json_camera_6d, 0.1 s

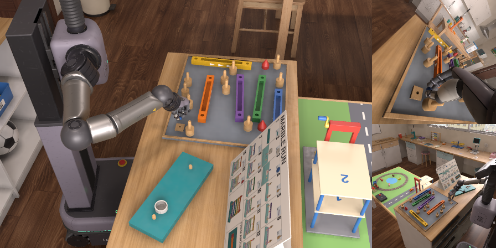R -24 -27 1534, 4 70 71, 58 -59 56, 6, tips 12 31 105, 19 49 106, 4 50 104, -9 34 56. Base. Camera 1961, -3 -70 -71
{"arm": {"position": [-0.024, -0.027, 1.534], "rotation": [-0.814, -0.393, 0.429, 0.580, -0.593, 0.558], "gripper": 0.006, "thumb": [0.012, 0.031, 0.105], "index": [0.019, 0.049, 0.106], "middle": [0.004, 0.050, 0.104], "ring": [-0.009, 0.034, 0.056]}, "base": [0.000, 0.000, 0.000]}

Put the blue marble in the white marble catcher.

{"arm": {"position": [-0.029, -0.028, 1.494], "rotation": [-0.750, -0.451, 0.483, 0.660, -0.550, 0.511], "gripper": 0.000, "thumb": [0.013, 0.037, 0.102], "index": [0.018, 0.045, 0.105], "middle": [0.004, 0.048, 0.104], "ring": [-0.009, 0.034, 0.056]}, "base": [0.000, 0.000, 0.000]}
